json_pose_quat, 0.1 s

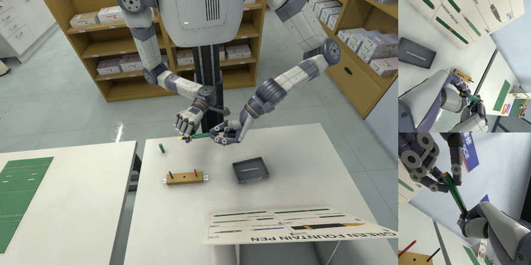R 428 -112 193, 63 -52 -58, 61 -14 78, 0, tips 35 65 104, 21 43 65, 6 40 64, -10 38 59, -22 37 55. L 439 5 233, -5 -99 -13, -52 -9 85, 5, tips 15 -35 124, 23 -51 124, 6 -58 125, -10 -43 56, -22 -42 51. Base. Camera 863 4 755, -64 -7 -76, 2 99 -11
{"right": {"position": [0.428, -0.112, 0.193], "rotation": [0.438, 0.743, 0.488, 0.136], "gripper": 0.000, "thumb": [0.035, 0.065, 0.104], "index": [0.021, 0.043, 0.065], "middle": [0.006, 0.040, 0.064], "ring": [-0.010, 0.038, 0.059], "little": [-0.022, 0.037, 0.055]}, "left": {"position": [0.439, 0.005, 0.233], "rotation": [0.639, 0.719, -0.221, 0.160], "gripper": 0.005, "thumb": [0.015, -0.035, 0.124], "index": [0.023, -0.051, 0.124], "middle": [0.006, -0.058, 0.125], "ring": [-0.010, -0.043, 0.056], "little": [-0.022, -0.042, 0.051]}, "base": [0.000, 0.000, 0.000]}

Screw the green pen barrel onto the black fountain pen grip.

{"right": {"position": [0.428, -0.111, 0.193], "rotation": [0.439, 0.742, 0.489, 0.136], "thumb": [0.030, 0.079, 0.084], "index": [0.020, 0.042, 0.063]}, "left": {"position": [0.440, 0.004, 0.232], "rotation": [0.639, 0.719, -0.220, 0.159], "gripper": 0.010, "thumb": [0.015, -0.032, 0.124], "index": [0.023, -0.055, 0.125], "middle": [0.006, -0.061, 0.125], "little": [-0.021, -0.041, 0.051]}}
